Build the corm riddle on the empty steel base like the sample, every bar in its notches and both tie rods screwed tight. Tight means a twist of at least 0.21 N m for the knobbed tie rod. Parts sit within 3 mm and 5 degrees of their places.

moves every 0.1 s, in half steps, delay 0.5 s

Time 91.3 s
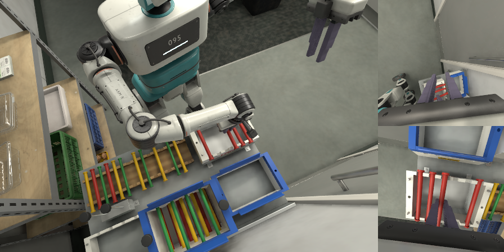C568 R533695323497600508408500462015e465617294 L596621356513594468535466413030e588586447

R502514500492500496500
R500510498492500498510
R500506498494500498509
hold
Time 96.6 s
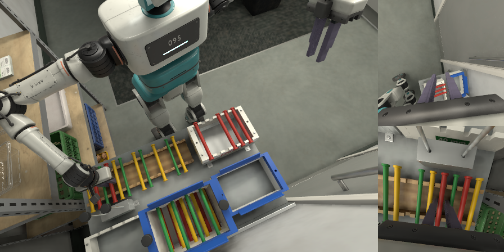C568 R401719270500600500408500462024e353619318 L596621356513594468535466413030e588586447

hold
hold
R500472498
R504446502
R521452515
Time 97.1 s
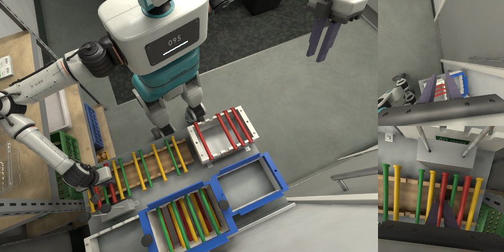C568 R401719270500600500408500462015e353619318 L596621356513594468535466413030e588586447

R542470528
R566478541502500502500
R583478554
R589478557
R591478555502500500500
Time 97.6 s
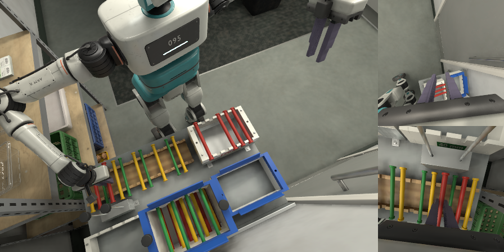C568 R403711271500600500407500462015e352619321 L596621356513594468535466413030e588586447

R593476551
R595476547504500500500e558490431
R598476541e574482426 Le500496502
R600476531e586480429
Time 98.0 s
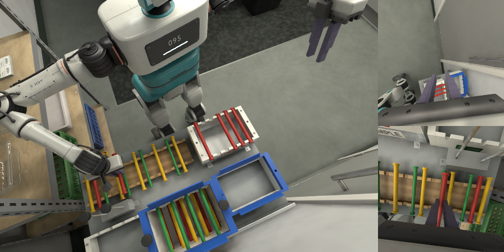C568 R420706282499600500407499462015e356618314 L596621356513594468535466413030e588586447

R601476523504500500500
R605476516
R607476512
R605476512502500500500
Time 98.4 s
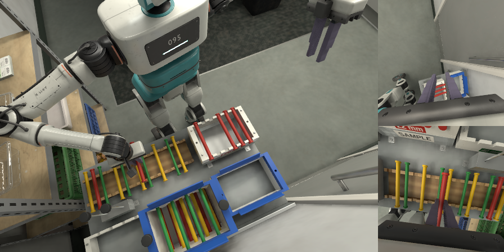C568 R441701292499600502408499462015e370616299 L596621356513594468535466413030e588586447

R605474516
R603476523502500498500e607484482
R602476527502500498500e602484491
R602476531502500498500e602488499
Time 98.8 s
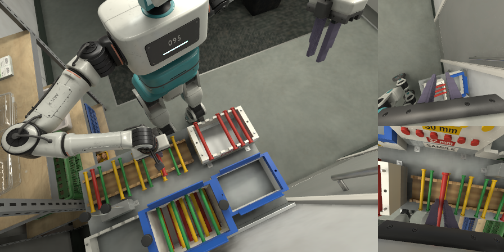C568 R465695296498600504408499462015e393613285 L596621356513594468535466413030e588586447

R600478535502500500500e604492506
R600480537502500500500e603492515
R598488541
R594496543502500498500
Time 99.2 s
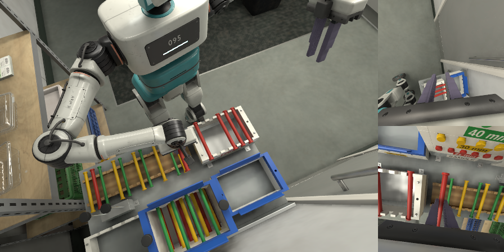C568 R488690301497600506407500462015e417610280 L596621356513594468535466413030e588586447

R579514546
R558530543
R536534530
R519528515
